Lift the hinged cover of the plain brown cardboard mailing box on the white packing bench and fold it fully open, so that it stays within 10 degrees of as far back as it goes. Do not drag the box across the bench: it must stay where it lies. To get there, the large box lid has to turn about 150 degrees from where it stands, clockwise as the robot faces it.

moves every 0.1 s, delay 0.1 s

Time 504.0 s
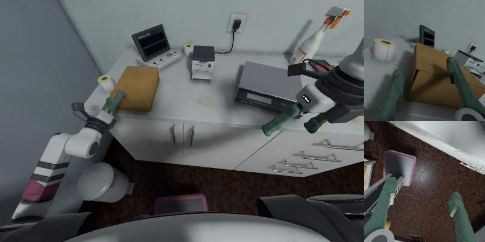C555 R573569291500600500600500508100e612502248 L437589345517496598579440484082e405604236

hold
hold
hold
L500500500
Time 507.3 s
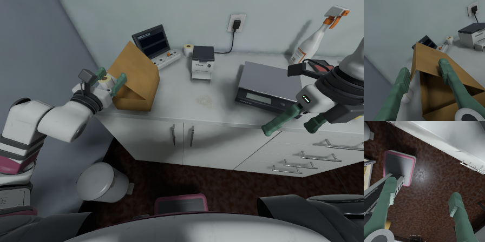C555 R573569292500600500600500507100e611502248 L448562344517504598596522482055e396589258

hold
hold
hold
hold
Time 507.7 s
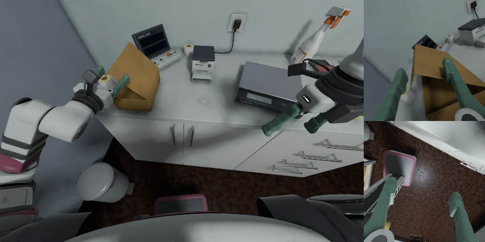C555 R573569291500600500600500508100e612502247 L448562344517505598595525483070e397589257

L500499499500500501500
hold
L500500500
hold
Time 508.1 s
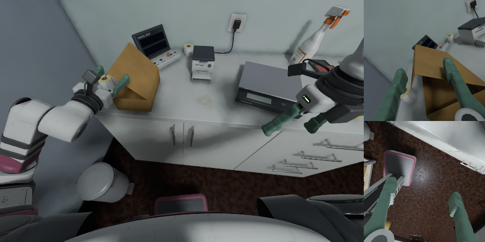C555 R573569291500600500600500507100e612502248 L448562344517505598595526483070e396589258

L500500500501500499500
L499501500502501493500
L497504501504501486500
L497506502505502483500
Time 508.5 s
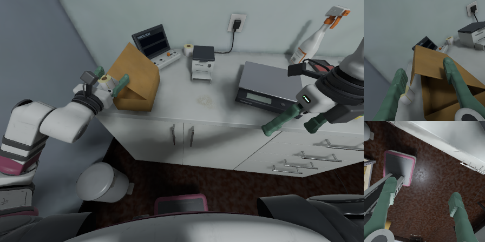C555 R573569291500600500600500507100e612502248 L447563344518500598597516482070e397591255

L498506503505502483500
L501507503504502484500
L504509503504502484500
L507509504504501483500
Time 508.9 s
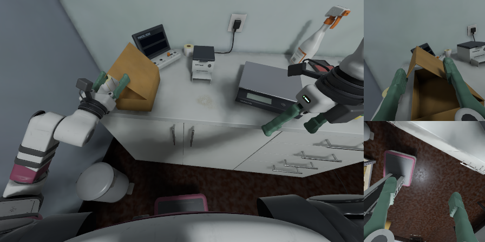C555 R573569291500600500600500508100e612502248 L447566345520490598598495480070e400596250

L510509504503501483460
L512509504503501484460
L514509504503501484460
L515509504502501483500
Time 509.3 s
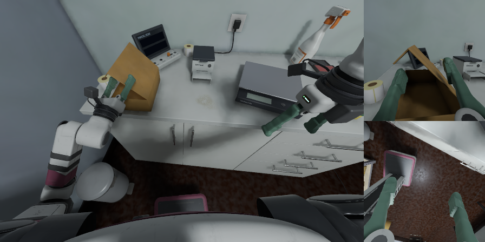C555 R573569291500600500600500507100e612502248 L452570347517480596593471478070e413608248

L515508504501501484500
L514508504501501484460
L512507504501501484460
L510505503501500484460
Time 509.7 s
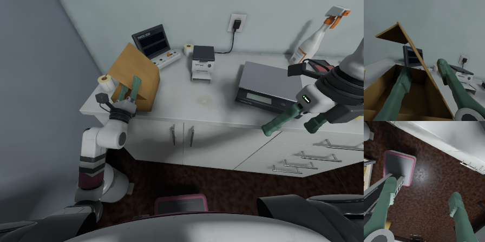C555 R573569291500600500600500508100e611502248 L459574349511473596580446475041e436618246

L508504502501500485460
L504502501500500491500
hold
L500501500500500503500
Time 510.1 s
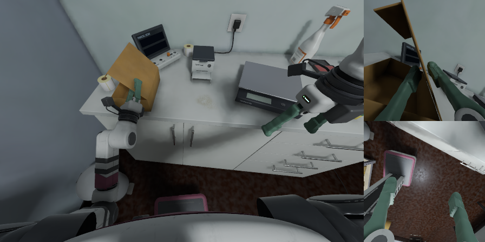C555 R573569291500600500600500508100e611502248 L461575350506471596572435476009e443620246

L501502500501500508500
L504500500501500513500
L507497500500499518500
L508497500500498520500
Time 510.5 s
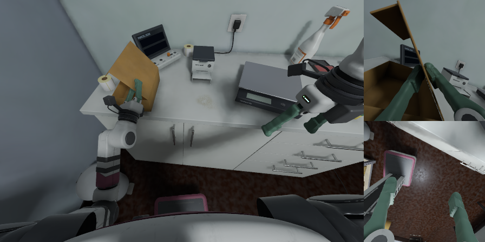C555 R573569291500600500600500507100e611502248 L463574350511471595582449475002e444620247

L508498500500498521500
L509499500500498521500
L509500500500498521500
L509501500500497520500
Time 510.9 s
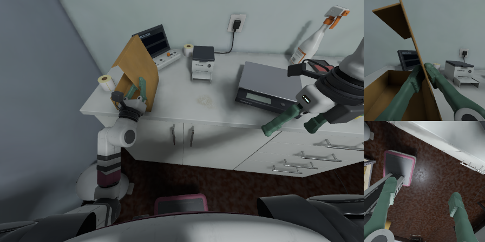C555 R573569291500600500600500508100e611502248 L468571349516474595594475477001e445619249

L510502500500497520500
L510503500501499521500
L509504500501500521500
L509505500501500520500
